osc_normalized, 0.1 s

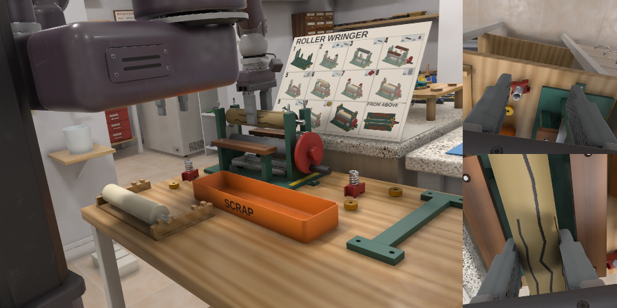R 519 61 150, 0 0 -100, -99 17 0, 43. L 451 308 181, -1 0 -100, 99 -17 -1, 62. Base. Camera -281 -523 324, 73 63 -26, 63 -77 -10

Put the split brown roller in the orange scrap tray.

[0.002, 0.000, 0.101, 0.000, 0.000, 0.000, 0.31, 0.000, 0.000, 0.000, 0.000, 0.000, 0.000, -0.31, 0.000, 0.000, 0.000]
